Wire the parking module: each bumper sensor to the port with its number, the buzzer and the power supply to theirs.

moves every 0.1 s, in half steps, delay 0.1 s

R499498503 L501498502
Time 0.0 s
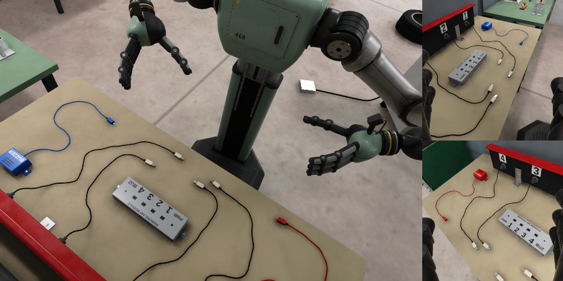C554 R478607374529546416404515475126t500425645i523574647m500574647r477574647e416604489 L575623344405528513515505599126t500576645i523426647m500426647r477426647e680637393

B503500494
B511500479
B520500464
B524500459
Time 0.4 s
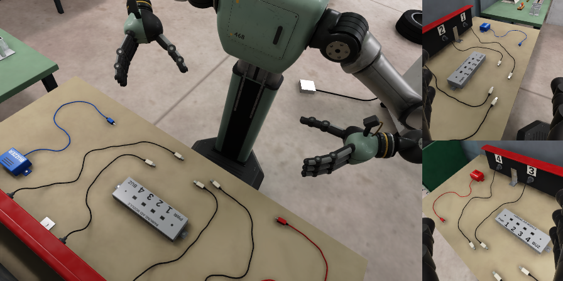C554 R474607376525545415403515479126t500425645i523574647m500574647r477574647e416604491 L570623342405527517519505598126t500576645i523426647m500426647r477426647e677637388

R494504495 B519501467
B509500484
hold
hold
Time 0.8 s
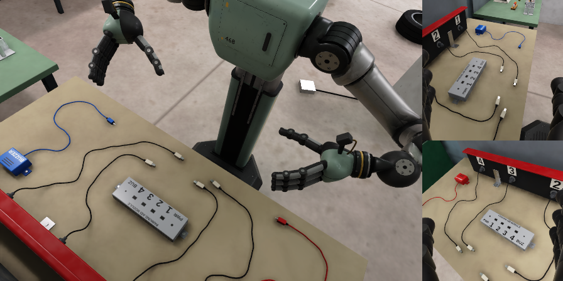C554 R462608375519546413402516487126t500425645i523574647m500574647r477574647e415604497 L555624333407528524526504596126t500576645i523426647m500426647r477426647e666637371

hold
hold
hold
hold
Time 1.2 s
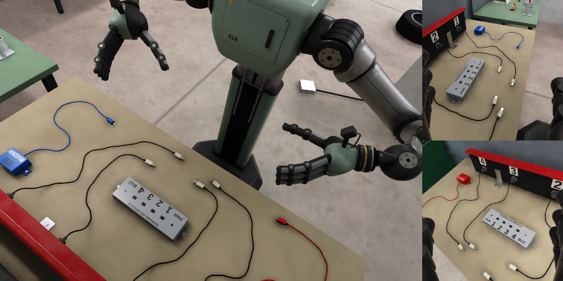C554 R464607377519545413402515487126t500425645i523574647m500574647r477574647e415604498 L557623336407528524526505596126t500576645i523426647m500426647r477426647e666637372

L501498504
hold
hold
hold
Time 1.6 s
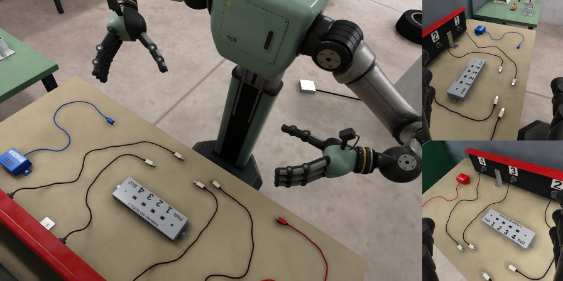C554 R464607377519546413402515487126t500425645i523574647m500574647r477574647e415604498 L557623335407528524526505596126t500576645i523426647m500426647r477426647e666638372

Li500495498r500495498
Li500487494r500487494
Li500481490r500481490
Li500485491r500485491
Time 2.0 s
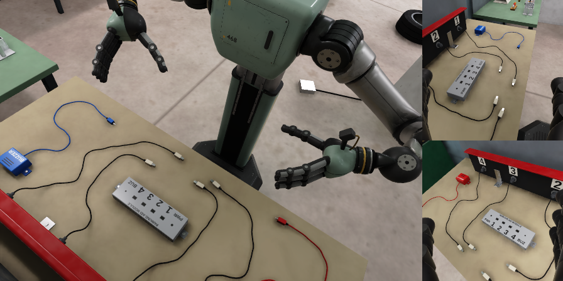C554 R463607376519546413402516487126t500425645i523574647m500574647r477574647e415604497 L556623335407528524526505596126t500576645i523417643m500426647r477417643e666637372

Li500487491r500487491
Li500488491r500488491
hold
hold
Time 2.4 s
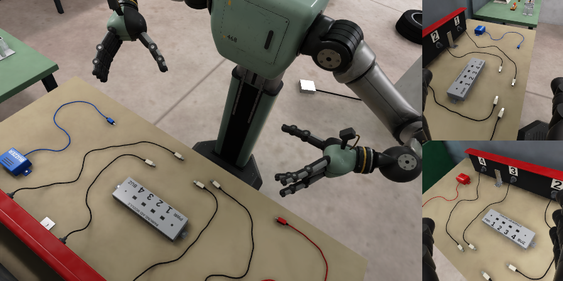C554 R464607377519546413402515487126t500425645i523574647m500574647r477574647e415604498 L557623335407528524526505596126t500576645i523400631m500426647r477400631e666637372

hold
Ri500505498r500505498
Ri500514493r500514493
Ri500523487r500523487
hold
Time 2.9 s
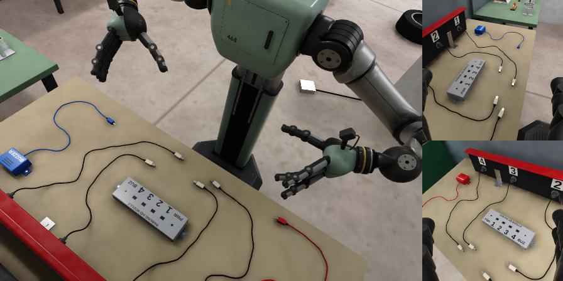C554 R464607376519546413402516487126t500425645i523579645m500574647r477579645e415604498 L557623335407528524526505596126t500576645i523397629m500426647r477397629e666637372

Ri500513491r500513491
Ri500509493r500509493
hold
hold
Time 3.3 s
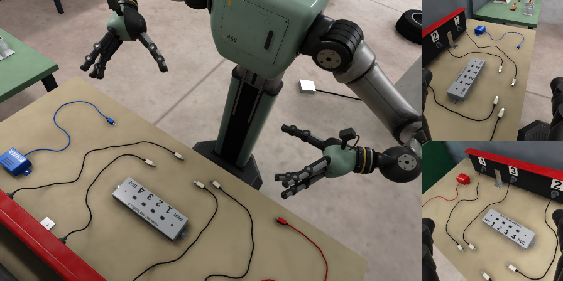C554 R463607376519546413402516487126t500424645i523599632m500574647r477599632e415604498 L557623335407528524526505596126t500576645i523397629m500426647r477397629e666637372

R500510503505506486500t500502500m500499500
R497520502508512468500t500505500m500495500
R494528502515520448500t500508500m500492500
R492534503520528431500t500510500m500490500
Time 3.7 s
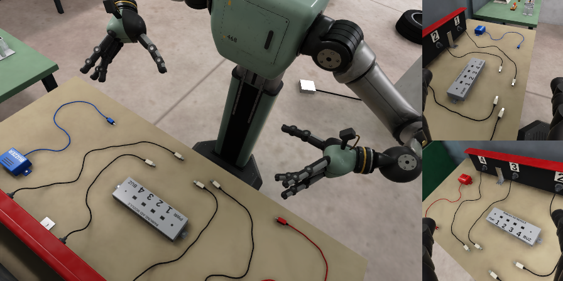C554 R463609376521546414404527491126t500427645i523603629m500572647r477603629e415604499 L557623335407528524526505596126t500576645i523397629m500426647r477397629e666637372

R492540503526536419500t500510500m500490500
R492542503531540410500t500509500m500490500
R492544503534542407500t500507499m500490499
R492544503535542409500t500506499m500489499
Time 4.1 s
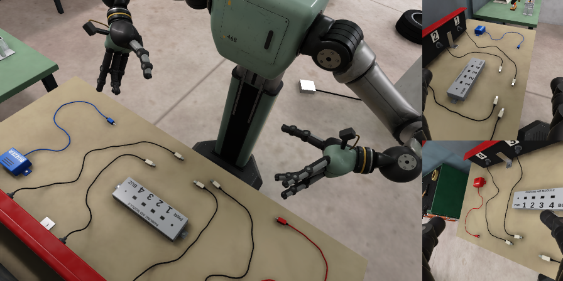C554 R462618377527549417436574522103t500438646i523603629m500559647r477603629e417606503 L557623335407528524526505596126t500576645i523397629m500426647r477397629e666637372

R492544503539544411500t500506500m500489500
R492544503541544412500t500507500m500489500
R495544504542544414500t500508500m500489500
R492544503545546414500t500509500m500489500
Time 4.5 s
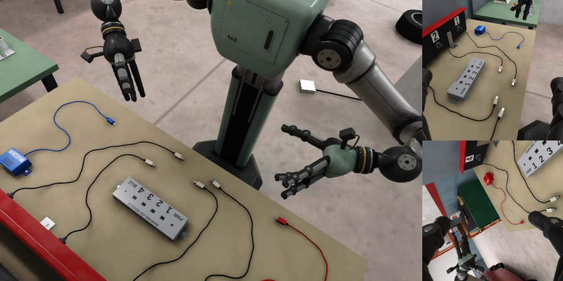C554 R460628377535551422505582557083t500445645i523603629m500545647r477603629e417608504 L557623335407528524526505596126t500576645i523397629m500426647r477397629e666637372

R492546503548546415500t500509500m500489500
R494546502547546417500t500509500m500488500
R494546502550548421500t500509500m500488500
R494546505552548421500t500509500m500494500e499514488
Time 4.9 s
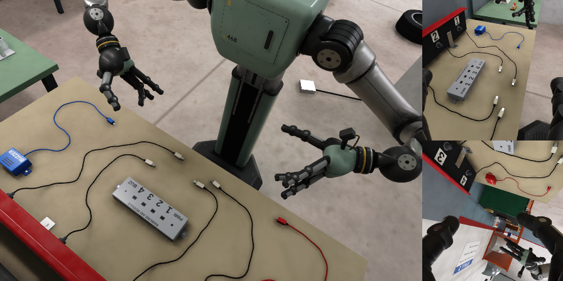C554 R459638377543553427567535565060t500454645i523603629m500532647r477603629e417611504 L557623335407528524526505596126t500576645i523397629m500426647r477397629e666637372

R495548504555548421500t500509500m500495500e498516484
R494548502556548423500t500510499m500496500
R494550502561548425500t500511499m500497500
R494550502560548428500t500508500m500499500
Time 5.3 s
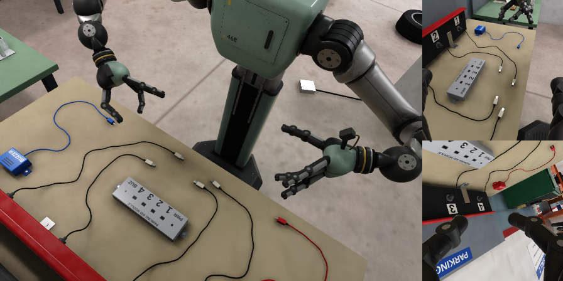C554 R457649377550555433587465536042t500465645i523603629m500524646r477603629e417615501 L557623335407528524526505596126t500576645i523397629m500426647r477397629e666637372

R494552502561550429500t500510498i500499501m500483495r500499501
R495554504564550430500t500501500i500500499m500499500r500500499
R497552502565550434500t500502500m500503501
R497556502568550434500t500502501
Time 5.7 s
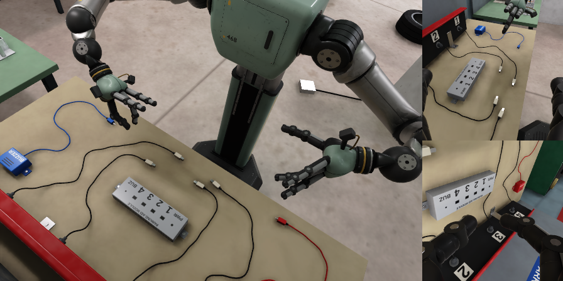C554 R456660377557556440558421481023t500474644i523602630m500515644r477602630e417622497 L557623335407528524526505596126t500576645i523397629m500426647r477397629e666637372

R497558500570550437500i500502498r500502498
R498560501570550440500i500502498r500502498
R498564501571550442500e505532468
R498568501571548445500
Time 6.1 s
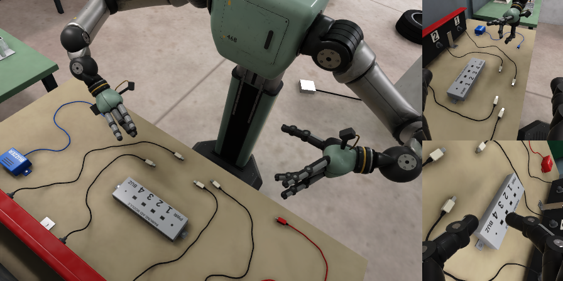C554 R455673377563557447502431428029t500475645i523599633m500522647r477599633e419629490 L557623335407528524526505596126t500576645i523397629m500426647r477397629e666637372

R502570499569546449500i500502498r500502498
R503572498562542456500
R503572498539526475500i500505495r500505495
R506568498515510490500
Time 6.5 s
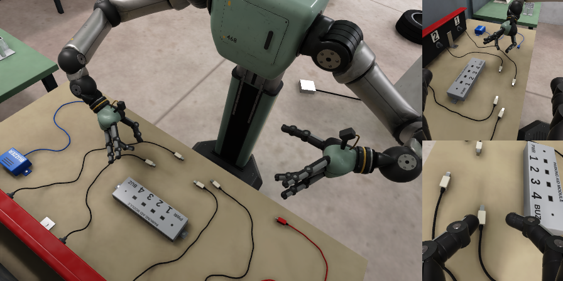C554 R455688377568557454456482412029t500476645i523597634m500522647r477597634e421637483 L557623335407528524526505596126t500576645i523397629m500426647r477397629e666638372

R506552498
R507540499
R504518499
hold
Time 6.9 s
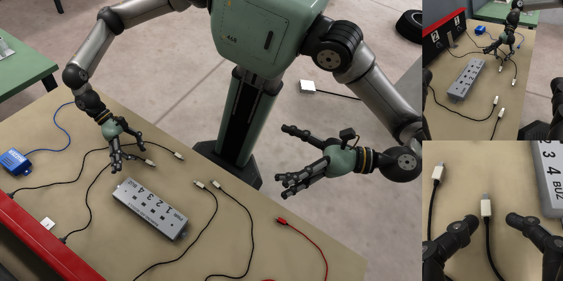C554 R456701376569557455452490413029t500476645i523598633m500522647r477598633e423642480 L557623335407528524526505596126t500576645i523397629m500426647r477397629e666638372

R498498501
hold
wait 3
R501496504
hold
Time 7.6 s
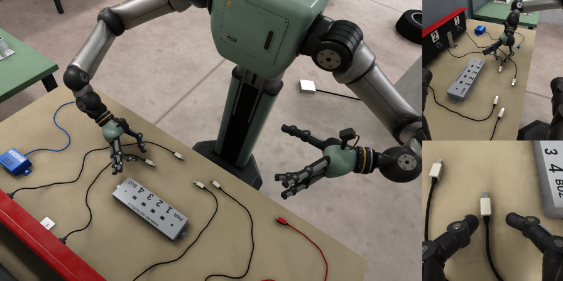C554 R456701376569557455452489413029t500476645i523598633m500522647r477598633e423643480 L557623335407528524526505596126t500576645i523397629m500426647r477397629e666638372

hold
hold
R508502501500498500500
R517504499500496500500
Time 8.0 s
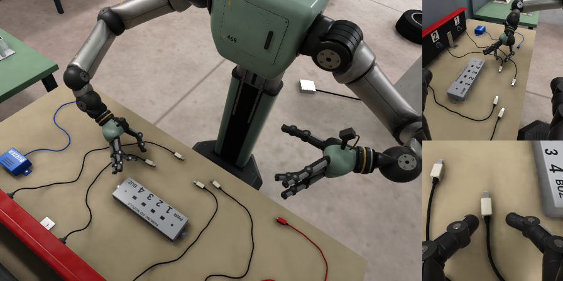C554 R457701376569557455452489413029t500476645i523598633m500522647r477598633e423642480 L557623335407528524526505596126t500576645i523397629m500426647r477397629e666638372

R520508497
R522510496500498500500
R521514494
R518514494
